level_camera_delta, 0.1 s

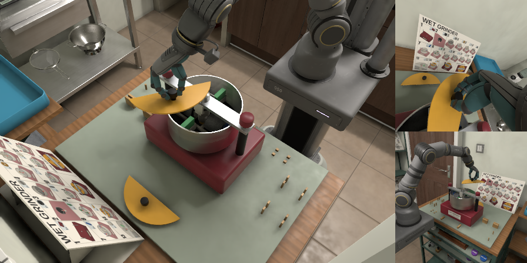R -55 519 486, 13 99 -10, -99 12 -7, 15, tips 13 24 104, 20 51 106, 5 52 105. Base. Camera 828, 0 81 59, 100 0 0

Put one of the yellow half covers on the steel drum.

R513492512501463500485t502515496i498491497m500494497
